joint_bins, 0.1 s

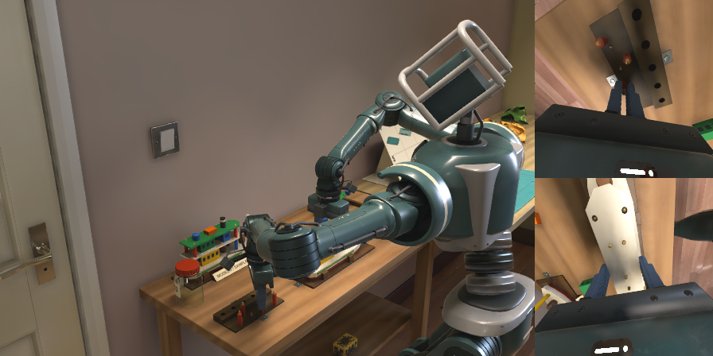R joints 108 -4 -111 96 -73 67 3, 356 87 95, 1 0 -100, -100 1 -1, 51. L joints 106 84 -123 121 82 -74 89, 340 378 33, 0 -1 -100, 79 -61 0, 9. Torso joints 351. Base. Camera -479 1213 817, 64 -68 -36, -73 -68 -2

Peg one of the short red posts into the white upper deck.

127 127 127 128 127 127 129 95 128 128 128 128 128 128 128 0 128 128 128 128
